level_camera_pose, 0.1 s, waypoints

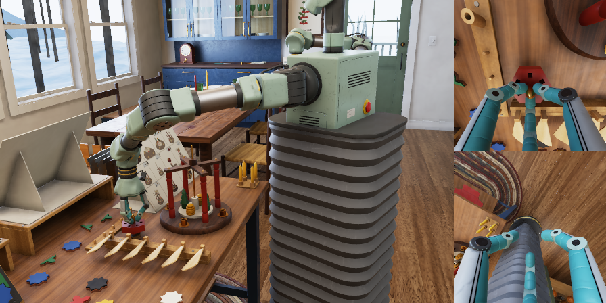R 293 316 1813, 0 100 0, 96 0 -29, 44, tips 0 -30 146, 26 15 147, -26 15 147. L -330 606 1229, 0 100 0, 98 0 19, 11, tips 0 14 146, 12 -7 146, -11 -6 147. Base. Camera 672, -1 30 95, 100 3 0
R573579703500600500596500471044t500500500i500500500m500500500 L417651557500600500598500519011t500500500i500500500m500500500 B500500500

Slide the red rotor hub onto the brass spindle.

Rt500499500i501500500 L418640557500600500598500519000t500490495i487507493m514508492
